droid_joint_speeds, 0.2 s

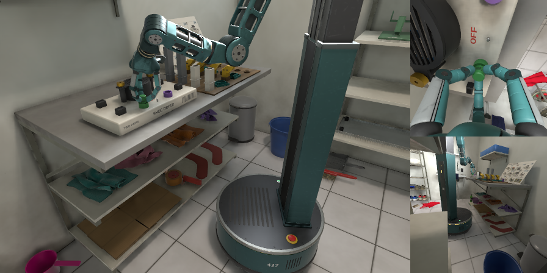R joints -30 20 96 -43 -96 -106, 512 156 887, 19 4 -98, -60 79 -8, 19, tips 0 -17 152, 16 9 152, -16 9 152. Torso joints 700. Base. Camera 204 947 1199, 10 -86 -50, -99 -10 -2

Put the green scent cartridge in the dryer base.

[0.00, 0.00, 0.00, 0.00, 0.00, 0.00, 0.92, 0.000, -0.042, 0.021, 0.055, 0.038, 0.030, -0.053, 0.035, 0.028, 0.000, 0.000, 0.000, 0.00]
